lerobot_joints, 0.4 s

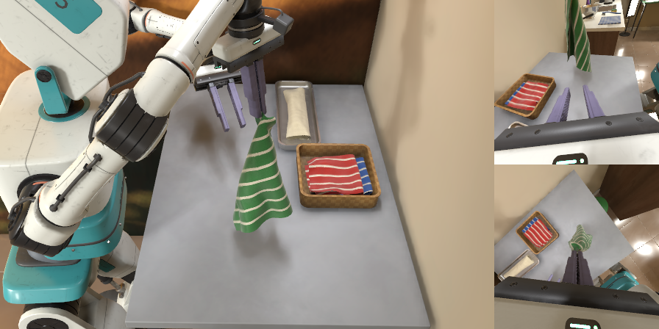R joints 141 9 -104 59 -52 110 105, 457 -74 371, 13 -6 -99, -81 -58 -7, 3. L joints 99 77 -91 121 -49 48 -43, 424 136 171, 23 -81 -53, -96 -27 0, 33. Torso joints 301. Base. Camera 357 -829 938, 8 72 -68, 99 -10 0
{"right_j1.pos": 140.9, "right_j2.pos": 8.7, "right_j3.pos": -103.6, "right_j4.pos": 58.7, "right_j5.pos": -51.9, "right_j6.pos": 109.7, "right_j7.pos": 104.5, "right_grip.pos": 2, "left_j1.pos": 98.7, "left_j2.pos": 77.1, "left_j3.pos": -91.0, "left_j4.pos": 120.9, "left_j5.pos": -48.9, "left_j6.pos": 47.5, "left_j7.pos": -42.9, "left_grip.pos": 26, "t1.pos": 301.4, "forward.pos": 0.0, "left.pos": 0.0, "turn_left.pos": 0.0}

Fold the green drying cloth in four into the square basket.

{"right_j1.pos": 140.9, "right_j2.pos": 8.7, "right_j3.pos": -103.6, "right_j4.pos": 58.7, "right_j5.pos": -51.9, "right_j6.pos": 109.7, "right_j7.pos": 104.6, "right_grip.pos": 2, "left_j1.pos": 98.7, "left_j2.pos": 77.1, "left_j3.pos": -91.0, "left_j4.pos": 120.9, "left_j5.pos": -48.9, "left_j6.pos": 47.5, "left_j7.pos": -42.9, "left_grip.pos": 26, "t1.pos": 301.4, "forward.pos": -0.1, "left.pos": 0.0, "turn_left.pos": 0.0}
